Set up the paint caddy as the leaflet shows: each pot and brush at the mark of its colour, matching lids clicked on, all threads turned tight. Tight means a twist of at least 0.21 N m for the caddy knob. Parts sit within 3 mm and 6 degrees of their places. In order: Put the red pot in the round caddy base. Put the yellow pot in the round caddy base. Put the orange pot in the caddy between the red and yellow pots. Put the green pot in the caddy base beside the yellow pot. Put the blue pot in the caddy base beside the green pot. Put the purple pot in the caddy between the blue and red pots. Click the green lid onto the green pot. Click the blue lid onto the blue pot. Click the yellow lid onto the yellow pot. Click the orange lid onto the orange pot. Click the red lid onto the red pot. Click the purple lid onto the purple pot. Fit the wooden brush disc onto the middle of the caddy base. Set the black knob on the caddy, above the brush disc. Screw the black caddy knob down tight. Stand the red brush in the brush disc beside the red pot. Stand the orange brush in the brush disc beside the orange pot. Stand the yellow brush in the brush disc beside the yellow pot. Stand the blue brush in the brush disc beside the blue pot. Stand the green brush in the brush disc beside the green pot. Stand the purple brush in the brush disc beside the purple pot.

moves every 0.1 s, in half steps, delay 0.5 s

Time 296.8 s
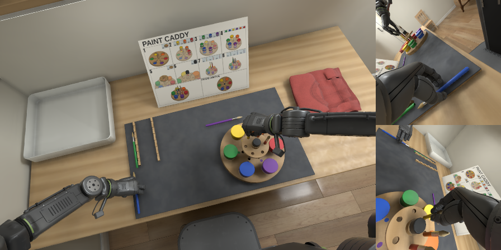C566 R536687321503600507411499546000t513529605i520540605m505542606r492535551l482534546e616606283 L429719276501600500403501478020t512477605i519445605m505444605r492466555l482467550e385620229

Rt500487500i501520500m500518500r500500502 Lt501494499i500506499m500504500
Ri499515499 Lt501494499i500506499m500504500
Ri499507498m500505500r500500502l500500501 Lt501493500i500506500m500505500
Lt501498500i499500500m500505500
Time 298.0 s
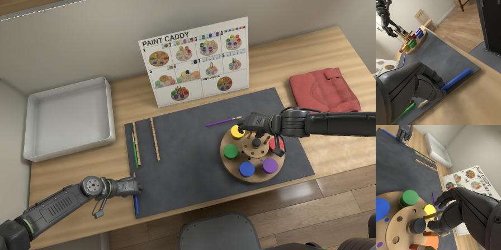C566 R536687321503600507411499546038t513514605i520564605m505565605r492534555l482533550e616606284 L429719276500600500403500478006t512472605i520454605m505453605r492466555l482467550e385620229

R500494498 L559438519522514503500
R500484498 L580436528528518504500r500499499l500499499
R500470498 L591438532534520503500e503488521
R500450498 L599442534538522502500m500501500e508498528
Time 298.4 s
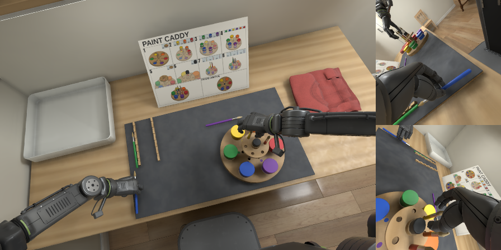C566 R536687321503600507411499546038t513514605i520565605m505565605r492534555l482533550e616606283 L430716276500600501402500478004t512470605i520454606m505453605r492466552l482467547e385619228

R500432498498500502500 L599446532540524503500r500499499
R492416500490500506500 L596448529542524503500
R479406502479500512500 L594452529542524503500t501497499
R462406506467500519500 L592454529542524503500
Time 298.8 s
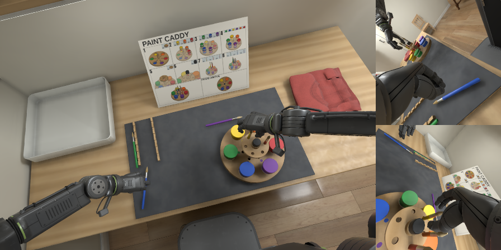C566 R536685321503600507411499547038t513514605i520565605m505565605r492534555l482533550e617606283 L440705281498599515401500487000t512465603i520457605m505455604r492466550l482466546e384614229

R447410509455500527500 L592454531542524503500t501499500i500501499
R432422510448498533500 L591454533542524503500r500500501
R425432508445498535500 L591452534544522506500
R423446505448500533500 L595452535544522506500l500500501
